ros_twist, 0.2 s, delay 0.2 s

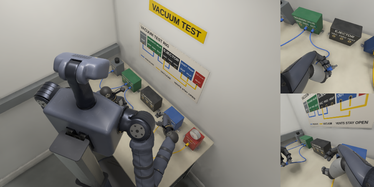R 349 -232 131, 21 71 -67, 98 -17 13, 27, tips 15 26 124, 24 68 125, 6 67 125, -10 40 66, -22 39 60. L 360 -6 102, -33 -55 -77, -87 -15 47, 8, tips 15 -36 123, 23 -60 126, 6 -58 124, -10 -42 56, -22 -42 51. Base. Camera -296 -352 1246, 57 21 -79, 35 -94 1

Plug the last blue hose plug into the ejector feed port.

right_twist: {linear: {x: 0.000, y: 0.000, z: 0.000}, angular: {x: 0.00, y: 0.00, z: 0.00}}
right_gripper: {position: 0.027}
right_thumb: {thumb_x: 0.000, thumb_y: 0.000, thumb_z: 0.000}
right_index: {index_x: 0.000, index_y: 0.000, index_z: 0.000}
right_middle: {middle_x: 0.000, middle_y: 0.000, middle_z: 0.000}
right_ring: {ring_x: 0.000, ring_y: 0.000, ring_z: 0.000}
right_little: {little_x: 0.000, little_y: 0.000, little_z: 0.000}
left_twist: {linear: {x: 0.051, y: -0.051, z: -0.026}, angular: {x: 0.11, y: 0.45, z: 0.53}}
left_gripper: {position: 0.000}
left_thumb: {thumb_x: 0.000, thumb_y: 0.000, thumb_z: 0.000}
left_index: {index_x: 0.000, index_y: 0.000, index_z: 0.000}
left_middle: {middle_x: 0.000, middle_y: 0.000, middle_z: 0.000}
left_ring: {ring_x: 0.000, ring_y: 0.000, ring_z: 0.000}
left_little: {little_x: 0.000, little_y: 0.000, little_z: 0.000}
cmd_vel: {linear: {x: 0.000, y: 0.000}, angular: {z: 0.00}}
